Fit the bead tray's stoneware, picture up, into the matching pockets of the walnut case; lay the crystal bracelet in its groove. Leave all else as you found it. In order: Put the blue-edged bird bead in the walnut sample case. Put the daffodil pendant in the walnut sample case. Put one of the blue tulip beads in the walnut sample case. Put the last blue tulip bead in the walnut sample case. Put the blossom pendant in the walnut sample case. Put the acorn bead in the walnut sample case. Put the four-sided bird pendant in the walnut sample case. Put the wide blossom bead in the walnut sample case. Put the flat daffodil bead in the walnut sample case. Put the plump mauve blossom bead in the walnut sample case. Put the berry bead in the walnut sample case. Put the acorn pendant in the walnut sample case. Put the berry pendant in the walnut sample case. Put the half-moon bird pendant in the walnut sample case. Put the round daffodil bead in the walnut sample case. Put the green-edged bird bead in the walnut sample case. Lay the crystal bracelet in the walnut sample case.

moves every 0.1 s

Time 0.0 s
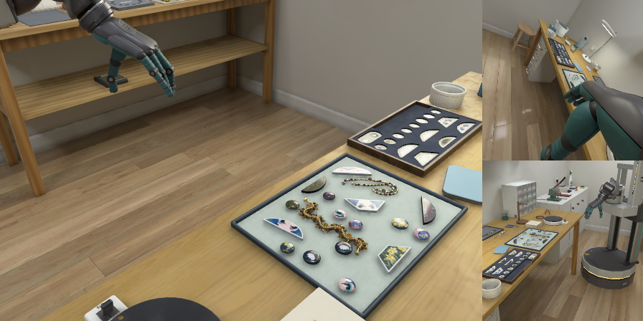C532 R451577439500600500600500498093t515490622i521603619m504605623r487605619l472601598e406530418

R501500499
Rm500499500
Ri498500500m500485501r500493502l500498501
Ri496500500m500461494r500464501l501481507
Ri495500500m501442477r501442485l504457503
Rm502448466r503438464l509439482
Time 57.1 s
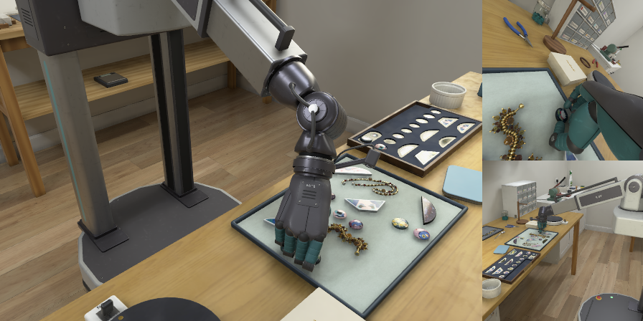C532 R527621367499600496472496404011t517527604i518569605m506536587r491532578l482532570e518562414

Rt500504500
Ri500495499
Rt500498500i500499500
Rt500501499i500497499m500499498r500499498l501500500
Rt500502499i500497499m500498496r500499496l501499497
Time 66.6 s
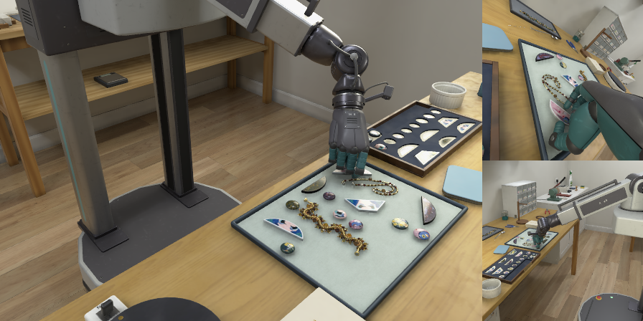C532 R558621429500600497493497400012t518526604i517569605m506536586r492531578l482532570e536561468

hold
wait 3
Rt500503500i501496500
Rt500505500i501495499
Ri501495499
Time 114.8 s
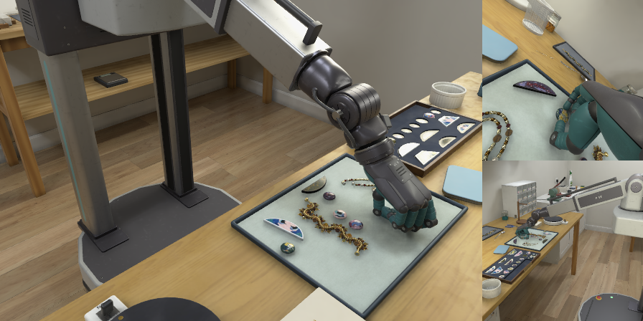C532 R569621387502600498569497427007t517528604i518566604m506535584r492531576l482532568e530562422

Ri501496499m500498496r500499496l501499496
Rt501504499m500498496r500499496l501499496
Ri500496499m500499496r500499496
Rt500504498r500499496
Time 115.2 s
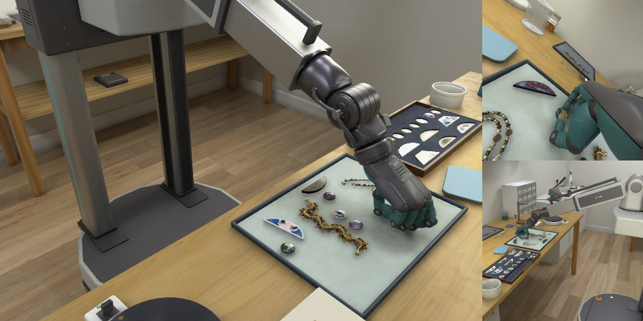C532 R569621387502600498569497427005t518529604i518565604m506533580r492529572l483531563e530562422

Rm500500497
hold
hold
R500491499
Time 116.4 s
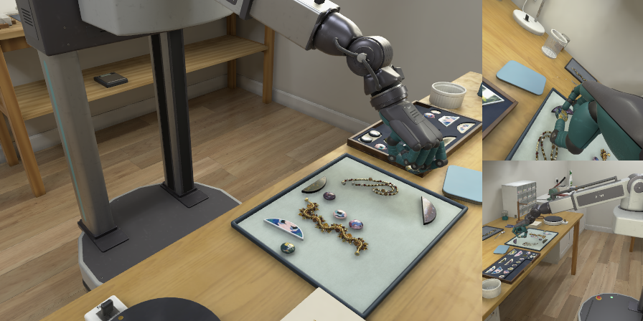C532 R581607413502600497569496427004t518530604i519565606m506532572r492529566l483530558e538550444

R522501547
R521501546
R521500546
R522500546
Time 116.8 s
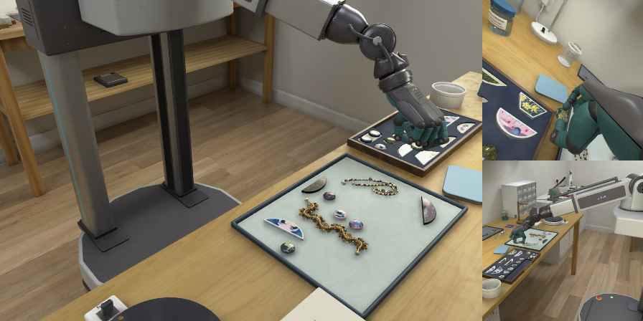C532 R591607434502600497569496427004t518530604i518565606m507532570r492529565l483530557e546550461

R522500546
R521501546
R521500546
R521500546
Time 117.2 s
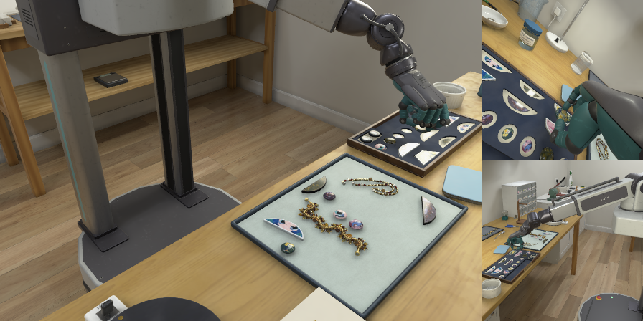C532 R600607454502600497569496427004t518530604i518565606m507532570r492529565l483530557e553550478

R521500546
R521500546
R521501546
R521505545
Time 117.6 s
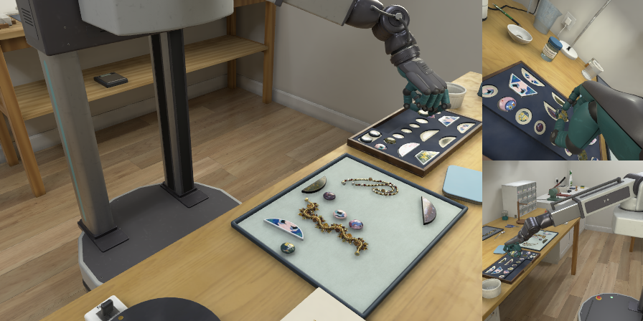C532 R609608474502600497569496427004t518530604i518565606m507532570r492529565l483530557e562550495

R519509541
R513516529
R508521515
R503517505
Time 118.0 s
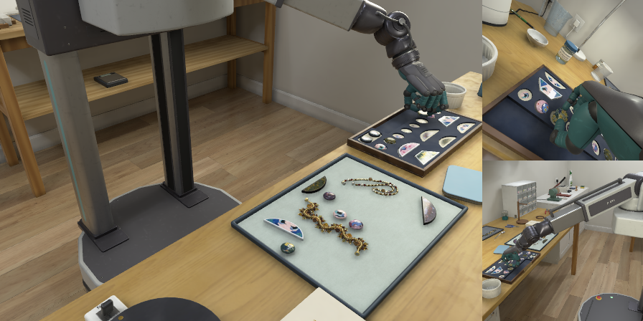C532 R614615485502600497569496427004t518530604i518565606m507532570r492529565l483530557e568556505

R501508501
R500502499
hold
hold
R499501499
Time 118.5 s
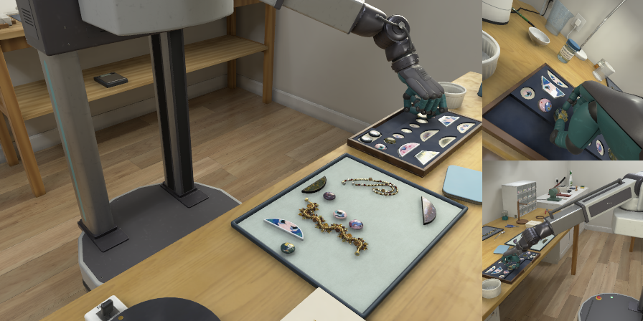C532 R614616486502600497569496427004t518530604i518565606m507532570r492529565l483530557e568558506

R499502498
R500503497
R500505498
R500506499
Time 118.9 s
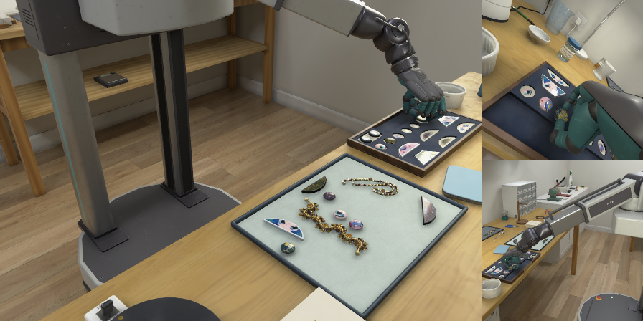C532 R614618485502600497569496427004t518530604i518565606m507532570r492529565l483530557e568559505

R500504499
R500500499
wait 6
Rt499506497i501493497r500500498l500501500
Rt500503499i501497499r500500499l500501500
Rt500499500i500501500r500500501l500500501
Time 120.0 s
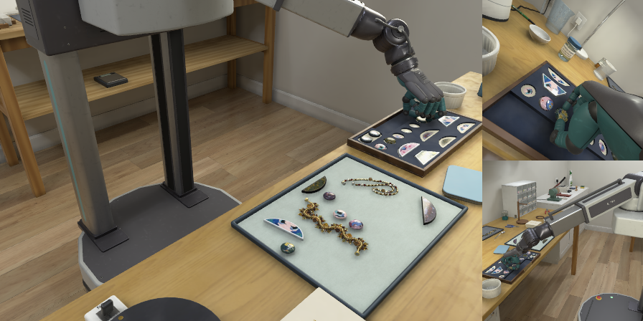C532 R614618485502600497569496427004t518530604i518565606m507532570r492529564l482531557e568560505

Rr500500501l501499500
hold
Rt500498500i499502500
Rt500498500i499503500
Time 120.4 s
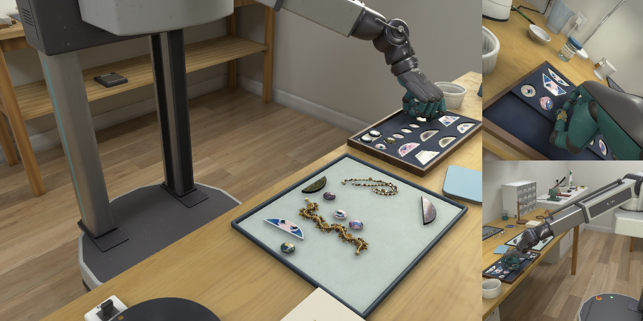C532 R614619485502600497569496427005t518529604i518565605m507532570r492529565l483530557e568560505

Rt500497500i499504501
Rt500499500i500504501
R501500498
R502500496
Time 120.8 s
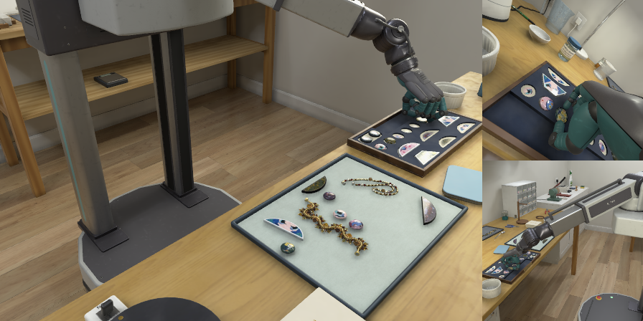C532 R614618485502600497569496427009t518526604i518569605m507532570r492529565l483530557e568560505

R502500496i500502501
hold
hold
R500498499t500499500
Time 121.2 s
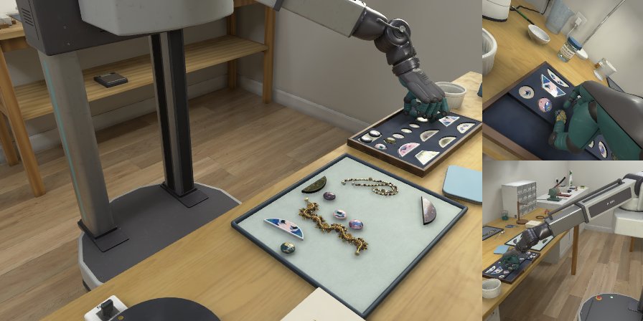C532 R615618484502600497569496427009t518527604i518570606m507532570r492529565l483530557e569560505

R499489498i499502501
R497479495500501500500i500501500m500500504r500500503l500500502
R489474483500504500500i500500499m499502509r500500505l500501508
R481476469500508500500t499500500i500499499r499502509
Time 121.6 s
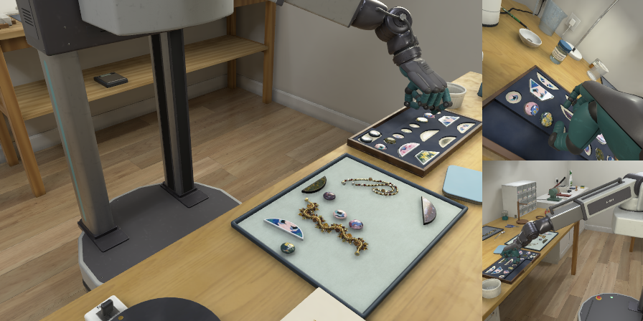C532 R612610480502600497566496425011t518526604i518571606m507533576r492529569l483530561e567553503

R474486459500510500500m499503509
R471494455500510500500m500502508r499502506l500502507
R470499453500510501500m500501503
R470500453500510501500m500501503r500501503l500501505
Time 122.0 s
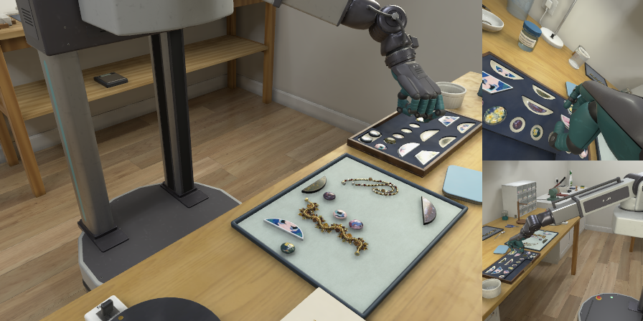C532 R599607461502600497554497416012t517526604i517570606m507535584r491531577l482532568e558549490

R470501453500510500500m500501503
R469500453500510500500m500501503
R469500453499510500500
R469500453499510500500l500501501
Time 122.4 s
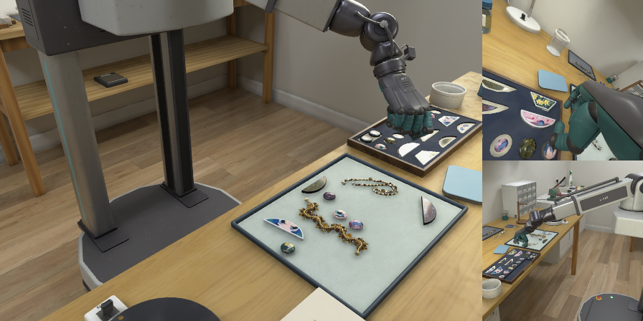C532 R586607441502600497541497409013t517526604i517570606m507536586r491532578l482532569e549549476

R470501452500510501500
R470501452500510501500
R470500453499510500500l500500501
R469500453499510500500
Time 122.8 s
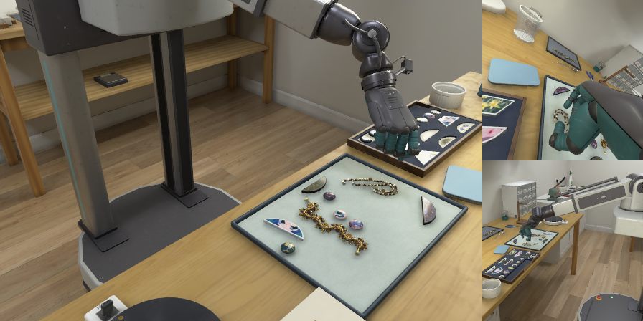C532 R573607421501600497527497404013t517526604i517570606m507536586r491532578l482532570e542549461

R469500453499510501500
R469500453499511501500
R470500453500511500500
R470501452500510500500
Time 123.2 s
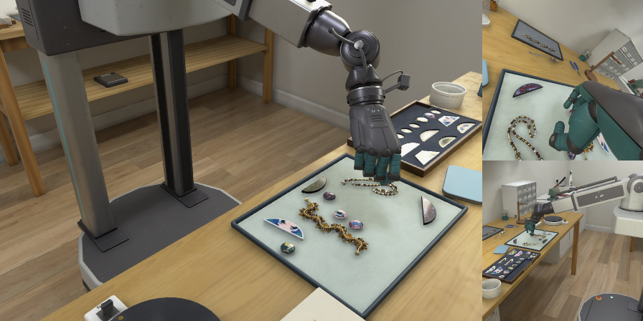C532 R560607401501600498512498401013t517526604i517570606m507536586r491532578l482532570e534549445

R471506454499510500500
R473512458499509500500
R481520471499507501500
R491525484499506501500
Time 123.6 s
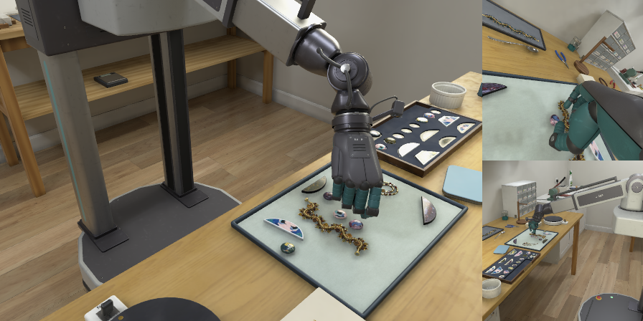C532 R550614386500600497500497400013t517526604i517570606m507536586r491532578l482532570e529554432

R497519494
R500509498
R500504500
hold
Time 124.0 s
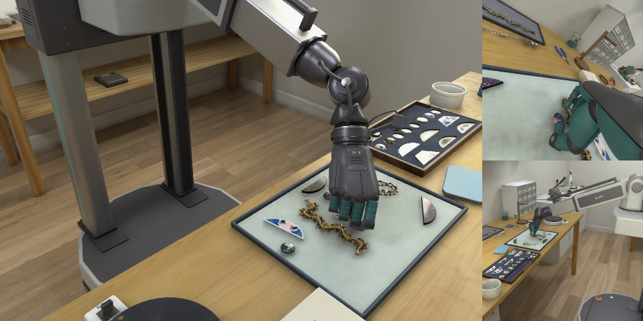C532 R549618385500600496498496400013t517526604i517570606m507536586r491532578l482532570e530559430

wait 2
R500501500
R499502501
R499504501
R499505500
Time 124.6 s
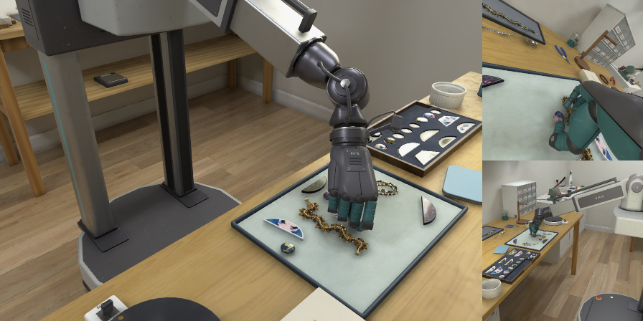C532 R549619386500600496498496400013t517526604i517570606m507536586r491532578l482532570e529560431

R500506500
R500506499
R500506499
R500505499
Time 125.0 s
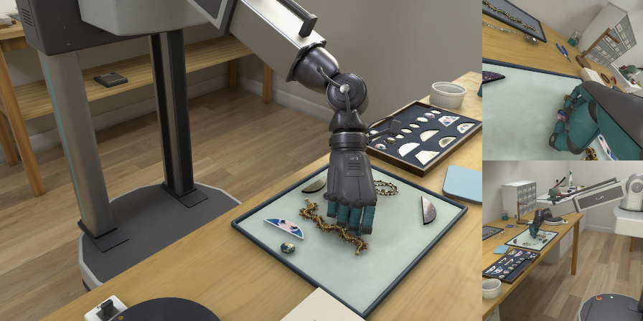C532 R549621386500600496498496400013t517526604i517570606m507536586r491532578l482532570e530562431

hold
R500500500
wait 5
Rt500502500i500497500
Rt500505500i500495499
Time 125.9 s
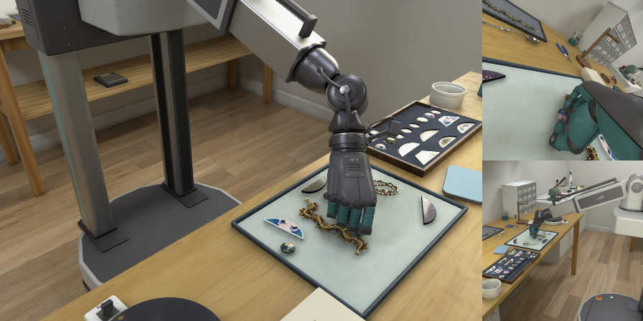C532 R549621386500600496498496400011t517526604i517569606m507536586r491532578l482532570e530562431

R500500499
Ri501495499
Ri501495500
Rt500499500i500498500
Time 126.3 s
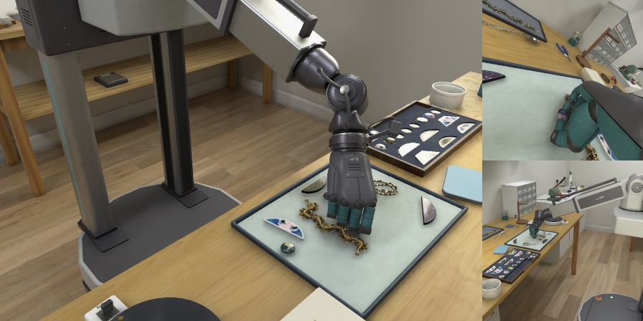C532 R549621386500600496498496400005t517530604i518564605m507536586r491532578l482532570e530562431

Rt500499499i500499499
Rt500502498i500498498m500499497r500499496l501500498
Rt501503498m500498496l501499496
Rt501504499i501496499m500498496r500499496
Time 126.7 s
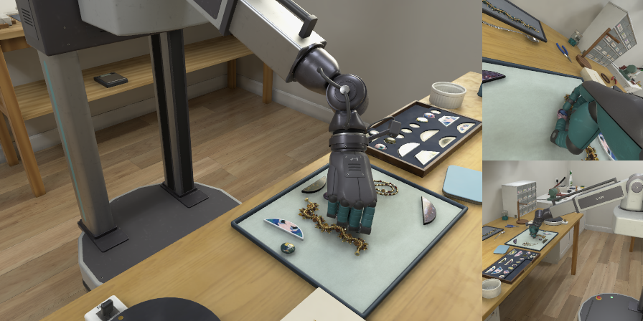C532 R549621386500600496498496400004t517531603i518563604m507535584r491531576l482532567e530562431

Rm500498496r500499496l501499496
Rt500503500i501495499m500498496r500499496l501500497
Rt500504499m500499496r500499496l501500497
Rm500499496r500499496l501500497
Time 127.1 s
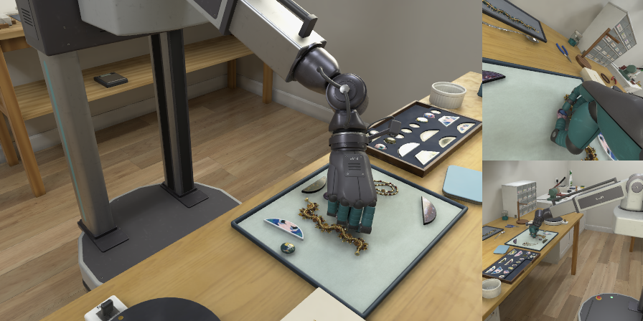C532 R549621386500600496498496400002t518531604i519563605m507533579r492530572l483531563e530562431

Rr500499496
R500501499m500500497r500500496
hold
hold
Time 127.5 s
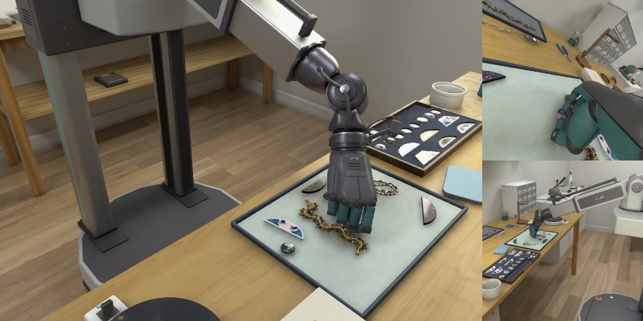C532 R549621386500600496498496400001t518532604i519563605m507533576r492529569l483531561e530562431

Ri500495497m500500498r500500497l501500500
R500500499
hold
R500499499t500504497i501494497m500500498r500500497l501500499
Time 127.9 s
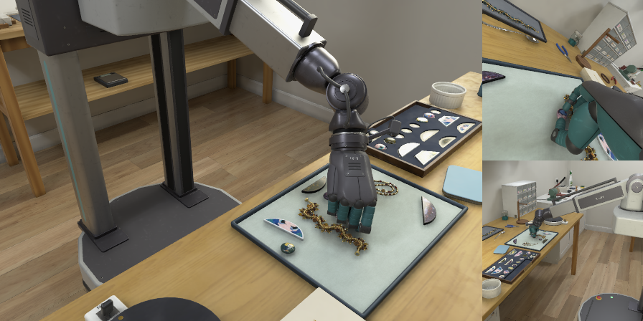C532 R549621386500600496498496400001t518532604i518563604m507533574r492529568l483531560e530561431

hold
R500495500t500505497i501494497m500499497r500500496l500500498
R500487500
R502479503
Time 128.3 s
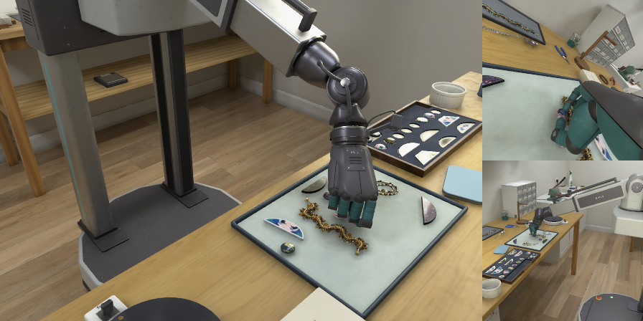C532 R549617386500600496498496400001t518532604i518563604m507532571r492529565l483531558e529559431

R507472513501498500500
R514473525501497500500
R521482537500496500500
R525492544500496500500
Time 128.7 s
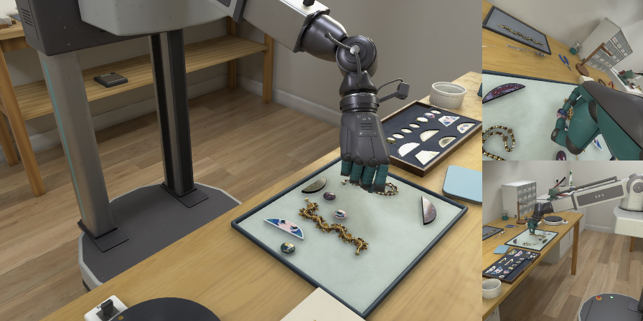C532 R556607399500600496503496400000t518532604i518563604m507532571r492529565l483531557e532550440

R526497547501496500500
R527500547501496500500
R526501546501496500500
R526500546501495499500
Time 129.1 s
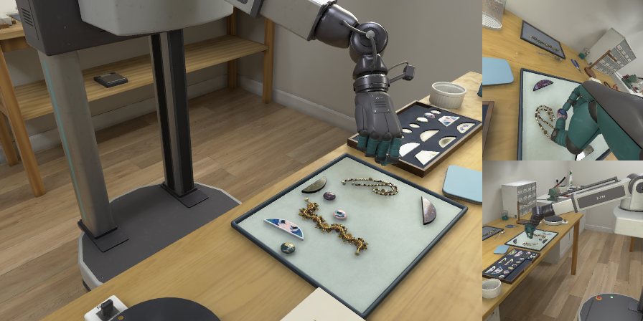C532 R567607419500600497509497400000t518532604i518563604m507532571r492529565l483531557e540549457

R526500547501495499500
R526500547501496500500
R527500547501496500500
R527500546501496500500
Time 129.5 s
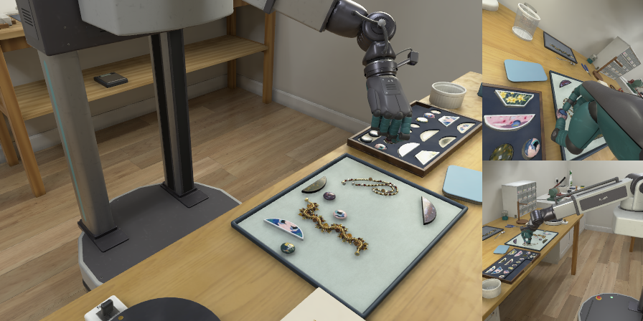C532 R579607440501600496515496401000t518532604i518563604m507532571r492529565l483531557e548549474

R527500546501496500500
R526502546501496500500
R525505545501495499500
R522511539501496499500
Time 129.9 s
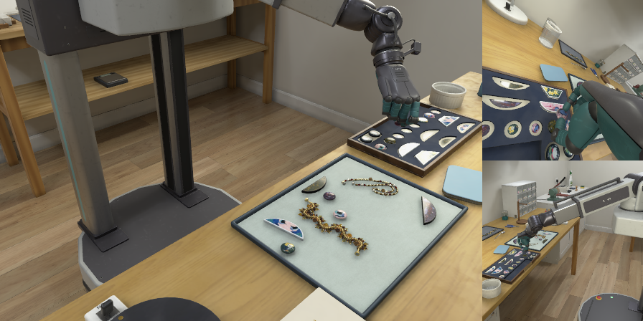C532 R590608460501600496521496402000t518532604i518563604m507532571r492529565l483531557e556550490

R515519526501497500500
R508521513501498500500
R503514504
R500506500
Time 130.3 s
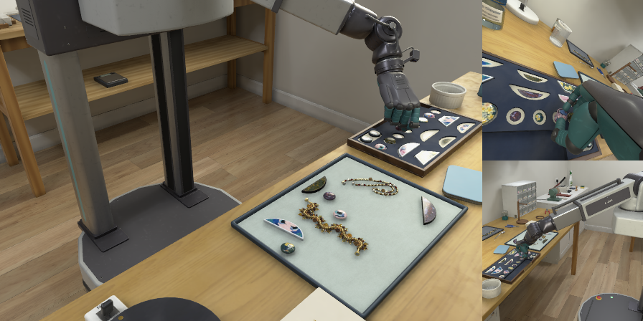C532 R593615465501600497523497403000t518532604i518563604m507532571r492529565l483531557e560556496

hold
R500501498
hold
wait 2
R499501499
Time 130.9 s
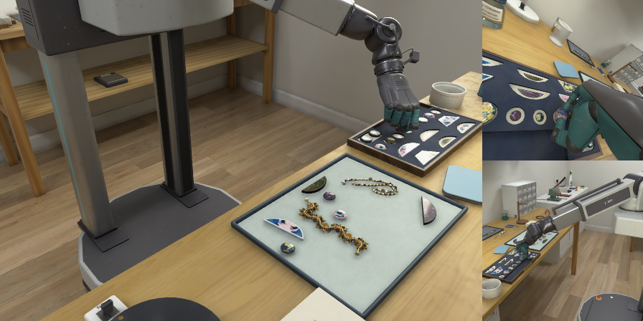C532 R593615465501600497523497403000t518532604i518563604m507532571r492529565l483531557e559556496

R499502498
R499504497
R500505498
R500505499
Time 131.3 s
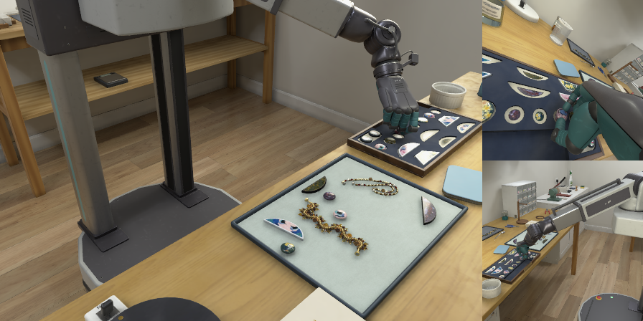C532 R593617465501600497523497403000t518532604i518563604m507532571r492529565l483531557e559558495

R500505499
hold
hold
Ri501495498m500500499r499500498
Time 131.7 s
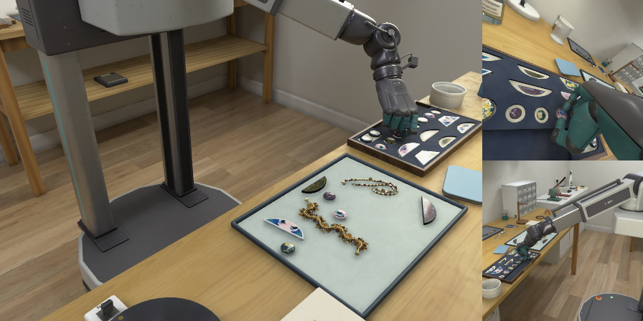C532 R593618465501600497523497403000t518532604i518563604m507532571r492529565l483531557e559559495

Rt500502498i500497499r500500499
Rt500499500i500501500m500500501r500500501
Rm500500501r501500500
hold
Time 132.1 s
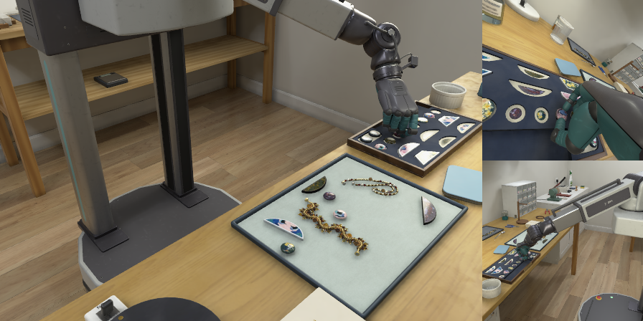C532 R593618465501600497523497403002t518531604i518564605m507532571r493529565l483531557e559559495

Rt500499500i500501500
Rt500498500i500503501m500501507r499501506l499501504
Rm500502509r499501507l500500505
Rm500502509r499500505l500501509
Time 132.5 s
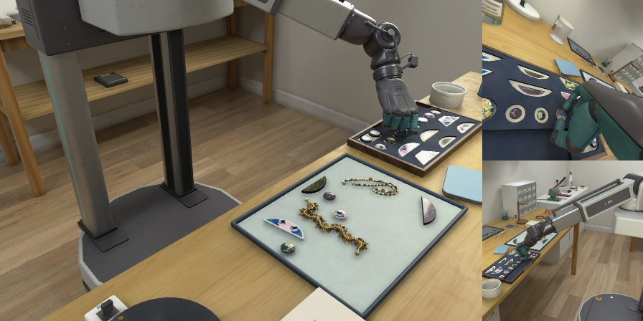C532 R593618465501600497523497403005t518530604i518566605m507533577r492530569l482531560e559559495

R500500498m499503509r499501507l500501509
R501500497m499502507r499501506l500501507
Rr499501503
Rm500501502r500501502l500501502
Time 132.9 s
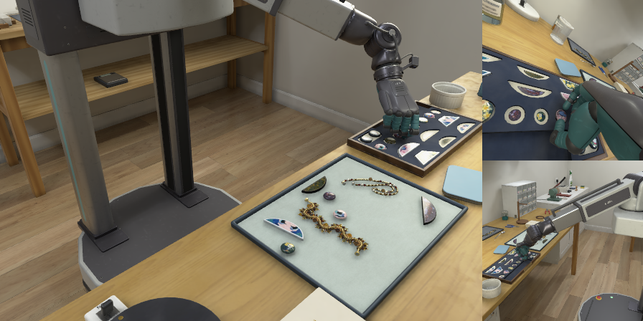C532 R593618464501600497523497403007t518529604i518567605m506535586r491531577l482532569e560559495

Rl500501502
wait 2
R500497499
R500494499
R500488499
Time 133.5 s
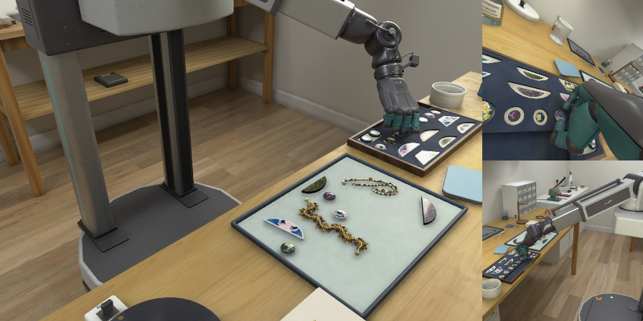C532 R593617464501600497523497403007t518529604i518567605m506536586r492531578l482532570e560558495

R499481499
R499478499
R500479498m500500501
R500482499
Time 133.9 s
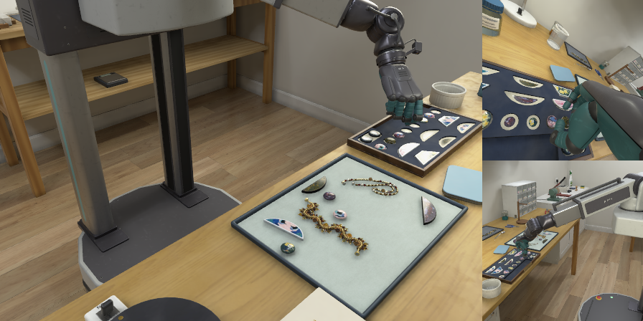C532 R593609464501600497523497403007t518529604i518567605m506536586r492531578l482532570e559551495

R500487499
R500492499
hold
hold
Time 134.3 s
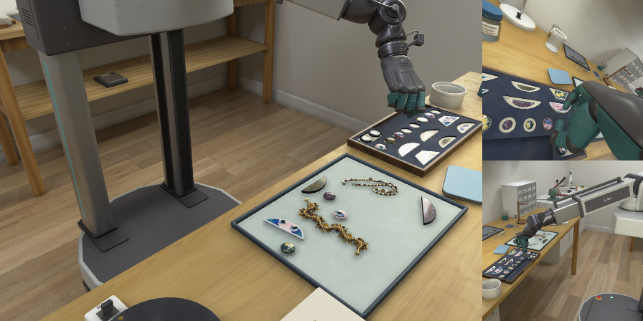C532 R593605464501600497523497403007t518529604i518567605m506536587r492531578l482532570e559547495

hold
B502504500
B508513500
B515525500
